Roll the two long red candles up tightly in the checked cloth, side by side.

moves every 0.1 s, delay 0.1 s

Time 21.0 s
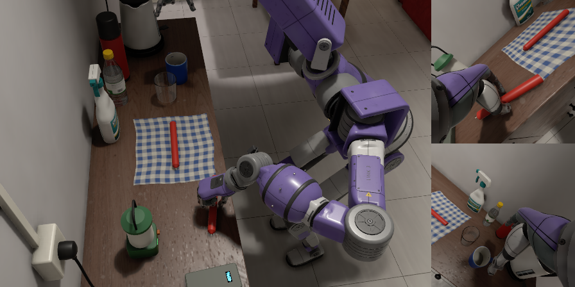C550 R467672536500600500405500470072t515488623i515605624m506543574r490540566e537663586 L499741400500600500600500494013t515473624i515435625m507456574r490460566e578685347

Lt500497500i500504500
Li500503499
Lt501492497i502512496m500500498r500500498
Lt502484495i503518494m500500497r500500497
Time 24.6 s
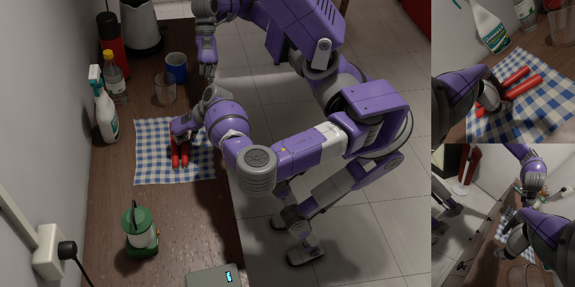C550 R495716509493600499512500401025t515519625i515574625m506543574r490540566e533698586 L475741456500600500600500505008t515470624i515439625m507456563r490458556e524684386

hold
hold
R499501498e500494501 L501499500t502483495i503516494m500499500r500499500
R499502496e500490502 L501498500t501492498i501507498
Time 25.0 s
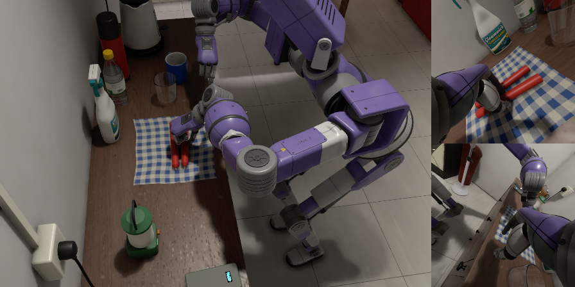C550 R495716508493600499512500401025t515519625i515574625m506543574r490540566e533697586 L475741456500600500600500505008t515470624i515439625m507456563r490458556e524684386

R499504493e498490501 L501497500t500501500i499500500m500501500r500501500
R499506490e495494499 L501496500t500501500i500499500m500501500r500501500
R498507488e492502496 L501488500t500502500i500499500
R498507486e488510492 L501480499500501500500t500502500i500498500
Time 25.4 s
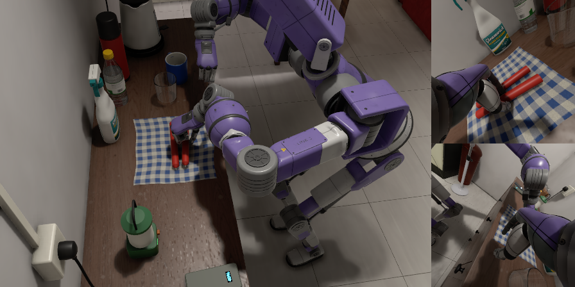C550 R494719504493600499512500401025t515519625i515574625m506543574r490540566e531694585 L476738457500600500600500505011t515473624i515437626m507456563r490458556e525683385

R498508484e486516491 L505478495499507500500t500503500i500496500m500500501
R498510483 L509484491499515500500t500509500i499490500m500500502r500501505
R498510482 L511490488499522501500t501507500i500491500m499501507r500502506
R498509483 L512496487499526501500m499500509r500502506
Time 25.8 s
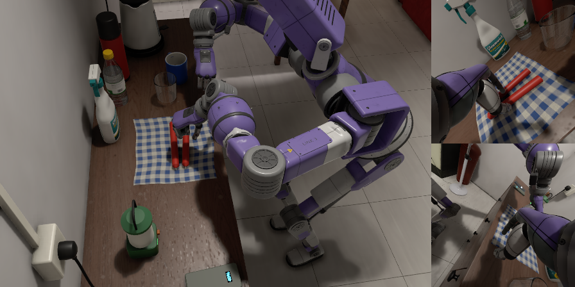C550 R493723497493600499512500401025t515519625i515574625m506543574r490540566e524702580 L479731453499600499599501486022t515480624i515428626m507457566r490459560e529679378

R499509483 L513500486499528501500t500501500i500497500m499500506r500501505e524500469
R498509483 L514500485499529501500m500499504r500500504e524498473
R498509484 L514500485499529500500m500500502e524499475
R498509485 L514501485499529500500m500500502e523500478
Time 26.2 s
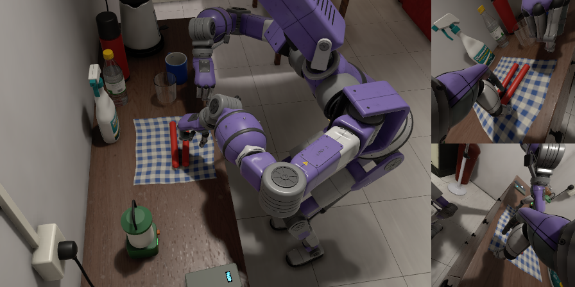C550 R493726491493600499512500401025t515519625i515574625m506543574r490540566e520707576 L484731448497600498587502451025t515481624i515425626m506456573r490460565e537679369

R499508487 L514501485499528501500e522501480
R499507489 L514501485499528501500e519501484
R499505491 L514500485499528500500
R499504492 L514500484499529500500
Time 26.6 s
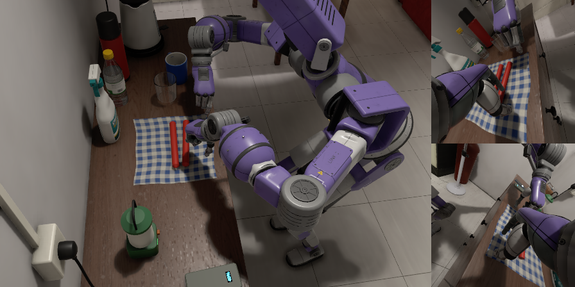C550 R492730485493600499512500401025t515519625i515574625m506543574r490540566e516712570 L491731441495600498556501417024t515481624i515425626m506457574r490460566e548680360

R499503494 L514501485499528501500
R499502496 L513501486499527501500
R499501497 L511501489499522500500
R500501498 L508500492499516500500
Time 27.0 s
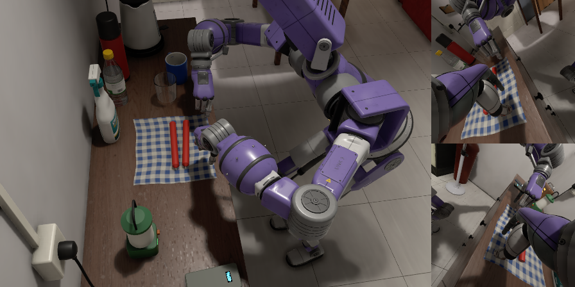C550 R492731483493600499512500401025t515519625i515574625m506543574r490540566e515713569 L497731435493600499522501402024t515481624i515425626m506457574r490460566e552683357

R500501498 L504500495499509500500
L502500497499505500500
R500501499 L501501499500503500500
L501501500500501500500
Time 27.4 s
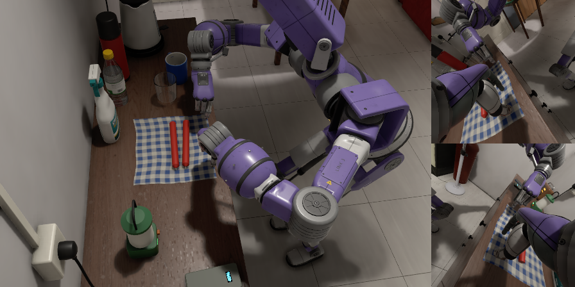C550 R492731483493600499512500401025t515519625i515574625m506543574r490540566e515714568 L498731434493600499512500401024t515481624i515425626m506457574r490460566e552684357

hold
hold
R500511501500497500500 L500510499500499500500e502501499
R500521501500495500500 L501521499e502505499
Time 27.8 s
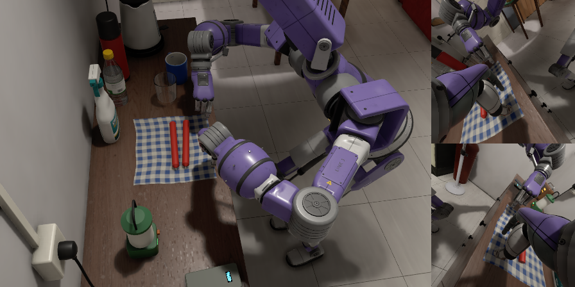C550 R492731483493600499512500401025t515519625i515574625m506543574r490540566e515714568 L498732434493600499512500401024t515481624i515425626m506457574r490460566e552684357

R500523501 L501524500500499500500
R500520500 L501521500
R500515500 L500515500
R500510500 L500510500
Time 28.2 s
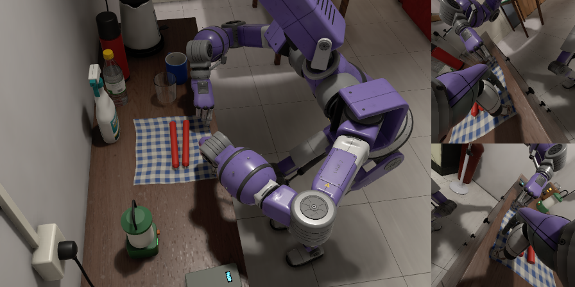C550 R492741483493600499516500401025t515519625i515574625m506543574r490540566e518717569 L498741434493600499513500401024t515481624i515425626m506457574r490460566e553688357

R500505500 L500505500
hold
Rt500501500
hold
Rt500504500i500498500 L500503500t500497500i500503500
R500502497t500506500i500496500 L500503502t500495500i500505500
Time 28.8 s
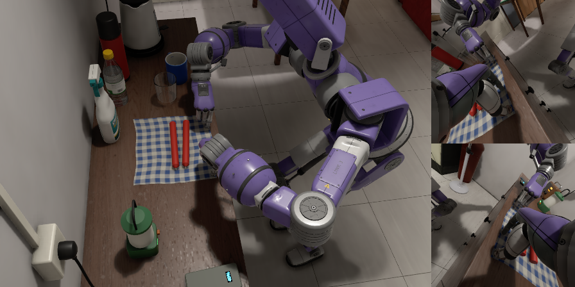C550 R492742483493600499516500401025t515519625i515574625m506543574r490540566e518717569 L498742434493600499514500401024t515481624i515426625m506457574r490460566e553688357

R501503495501500500500 L499503505501500500500
R501503494t501506500i500496500 L499503505t501495500i500505500
R501503495t501506499i500496500 L499504504i500505500
R501503495t500506500i499497501 L500504505t501495500i500505500
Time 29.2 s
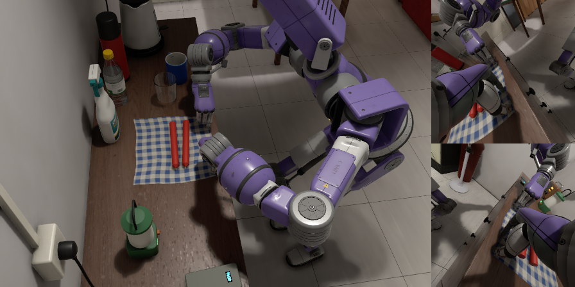C550 R492742481493600500516501401016t515524625i516567625m506543574r490540566e517718567 L498742435492600500514501401020t514479625i515432625m506457574r490460566e551688357

R501503496i499497501 L500503505t501494500i500505500
R500503496t500504500i500497501 L500503505t501494500i500505500
R500503496t501506499i501496500 L499503505t501493500i500505500
R500503496i501496500 L499503505t501493500i500505500
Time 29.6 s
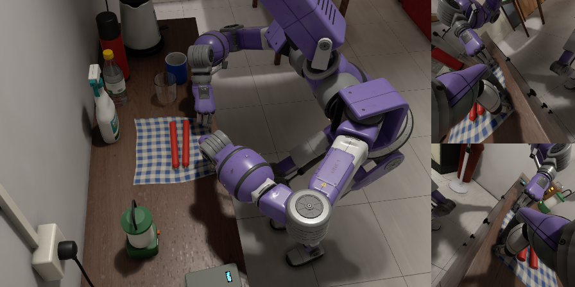C550 R493742479493600500516501401007t515529624i516560625m506543574r490540566e516719566 L498742437492600500514501401013t514476625i515438626m506457574r490460566e550688358

R501503496t500505500i500496500 L499503505t501492499i501505500
R501503496 L500504505t501492499i501506500
R501503496t500503500i500498501 L500503504t501493499i501506500
R501503496t501505500i500497501 L500503503t501495500i500505500
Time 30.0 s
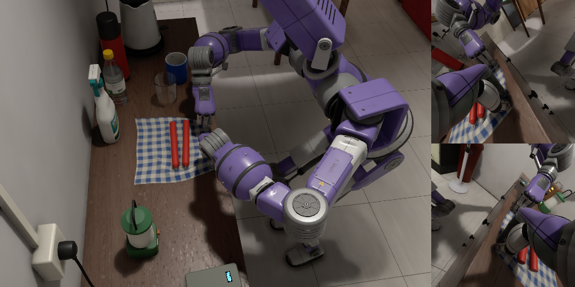C550 R493742478493600500516501401001t514532625i516555625m506543574r490540566e515720564 L497742439492600500514501401002t514469624i516446626m506457574r490460566e549689359

R501503497t501506500i500497501 L500503503t501496500i501505499
Rt501505500i501497500 Lt501496500i501505499
R500503499t501507500i501496499 L500504501t501494500
Rt501508500 Lt501493500
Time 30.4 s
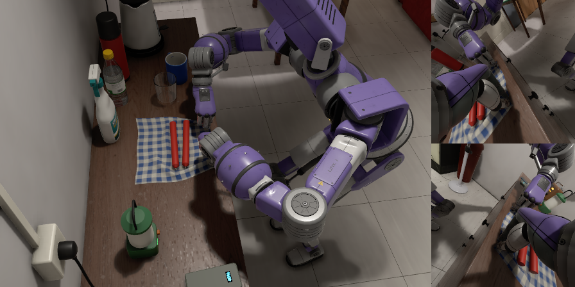C550 R493742477493600500516501401000t514536625i517551625m506543574r490540566e515720564 L497742440492600500514501401000t514467625i517451625m506457574r490460566e549689359

Rt501507499i500499500 Lt501492499i500502499
Rt502511497i501493498m500500499r500500499 L500503500t501491499
R500503499t502516494i502487495m500500497r500500497 Lt501492499i500499500
Rt503520493i503483493 Lt502490497i501505498m500500499
